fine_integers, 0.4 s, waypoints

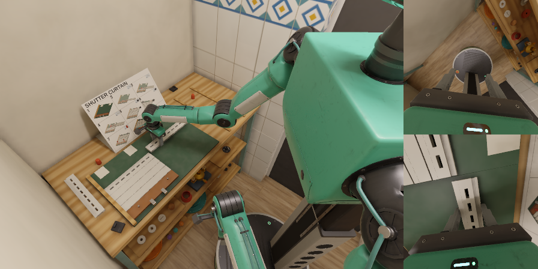R 624 -437 29, -1 0 -100, 78 -63 -1, 49. L 303 81 167, 0 0 -100, 0 -100 0, 74. Base. Camera 377 347 980, 0 -66 -75, -100 0 0
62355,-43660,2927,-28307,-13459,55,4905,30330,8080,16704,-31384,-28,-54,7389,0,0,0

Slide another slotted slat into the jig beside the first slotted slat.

62631,-43705,2024,-28315,-13465,67,3943,30347,8074,16704,-31388,-29,-59,7388,-2,5,1
